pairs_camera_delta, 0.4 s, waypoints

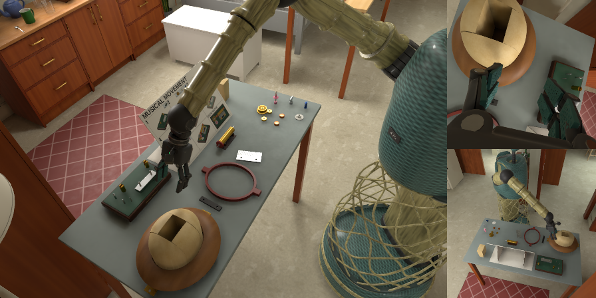R -171 104 1071, -21 85 49, -85 -40 33, 72. Camera 1838, -7 -69 -72

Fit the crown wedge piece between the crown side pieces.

position x=+37 y=-71 z=+70 rotation rx=+5.1 ry=-2.5 rz=+3.6 grip=+7
